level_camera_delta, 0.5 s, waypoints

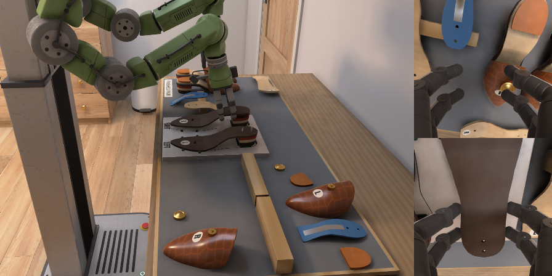R 64 494 1082, 19 98 2, -8 0 100, 53, tips 19 -33 146, 18 36 146, -18 35 146, -18 -36 146. L 20 441 1344, 0 100 0, -28 0 96, 51, tips 19 34 147, 18 -33 147, -18 -33 147, -18 34 147. Base. Camera 565, 0 48 88, 100 -1 0

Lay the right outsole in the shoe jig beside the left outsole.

R500511501500499500487t500499500i500501500m500501500r500499500 L500500499500501500501t500500500i500499500m500500500r500500500 B500500500
